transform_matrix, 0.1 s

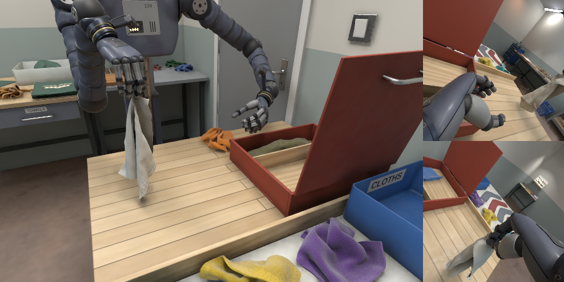R 517 -105 1112, 14 7 -99, 88 45 16, 0, tips 13 50 120, 22 48 124, 4 56 127, -12 47 122, -28 49 110. L 462 232 966, 1 -95 -31, -100 -1 0, 51, tips 15 -14 124, 21 -80 125, 4 -80 125, -12 -81 122, -28 -83 109. Base. Camera 1165 -195 1304, -81 37 -46, 41 91 1
right matrix: -0.457 0.878 0.140 0.517 0.889 0.451 0.072 -0.105 0.000 0.158 -0.987 1.112; gripper: 0.000; thumb: 0.013 0.050 0.120; index: 0.022 0.048 0.124; middle: 0.004 0.056 0.127; ring: -0.012 0.047 0.122; little: -0.028 0.049 0.110
left matrix: 0.002 -1.000 0.011 0.462 -0.310 -0.011 -0.951 0.232 0.951 -0.001 -0.310 0.966; gripper: 0.051; thumb: 0.015 -0.014 0.124; index: 0.021 -0.080 0.125; middle: 0.004 -0.080 0.125; ring: -0.012 -0.081 0.122; little: -0.028 -0.083 0.109
base: 0.000 0.000 0.000

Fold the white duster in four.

right matrix: -0.457 0.878 0.140 0.516 0.890 0.451 0.072 -0.105 0.000 0.158 -0.987 1.112; thumb: 0.019 0.072 0.107; index: 0.019 0.033 0.117; middle: 0.004 0.043 0.120
left thumb: 0.015 -0.013 0.124
